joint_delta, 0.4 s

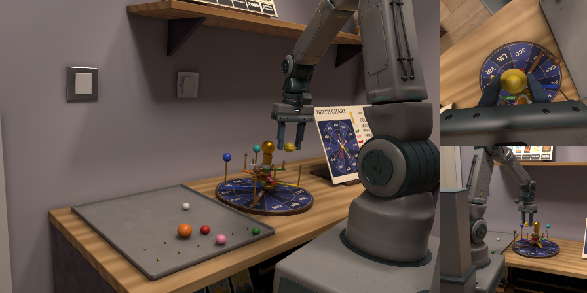R joints 20 12 -12 118 4 50 0, 411 -206 200, 0 1 -100, 56 83 0, 45. Torso joints 507. Base. Camera -127 722 423, 64 -74 -22, -75 -66 6

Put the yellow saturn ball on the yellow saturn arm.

R580577477404524521389490
